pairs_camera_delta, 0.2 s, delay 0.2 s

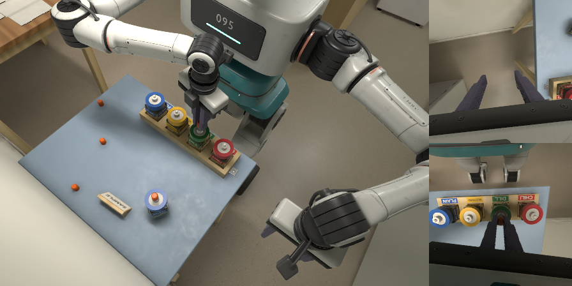R -40 -57 767, -9 46 88, 67 68 -29, 15. L 148 223 602, -9 46 88, -79 -57 21, 68. Base. Camera 800, 9 -46 -88

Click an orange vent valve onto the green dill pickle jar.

R: position x=+0 y=+3 z=+5 grip=-15 | L: position x=+0 y=+0 z=+0 | base forward=+0 left=+0 turn_left=+0.0
